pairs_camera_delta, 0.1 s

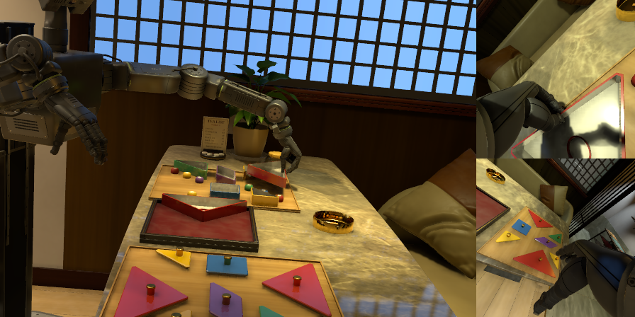R -302 -9 1097, -10 97 23, 97 15 -20, 81, tips 13 -10 103, 18 89 104, 3 90 105, -11 90 102, -24 88 86. L 158 41 1929, -33 92 21, -94 -32 -11, 0, tips 12 -33 104, 20 -42 105, 5 -43 105, -8 -34 51, -18 -33 45. Base. Camera 539, 10 -97 -23

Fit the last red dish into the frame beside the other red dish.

R: position x=+0 y=+0 z=+0 rotation rx=+0.1 ry=+0.0 rz=+0.0 | L: position x=-8 y=-22 z=-46 rotation rx=+0.0 ry=+0.0 rz=+0.2 thumb thumb_x=+8 thumb_y=-39 thumb_z=-27 index index_x=-6 index_y=+20 index_z=-11 middle middle_x=-2 middle_y=+19 middle_z=-13 ring ring_x=+0 ring_y=+0 ring_z=-1 little little_x=+1 little_y=+0 little_z=-1 | base forward=+0 left=+0 turn_left=+0.0
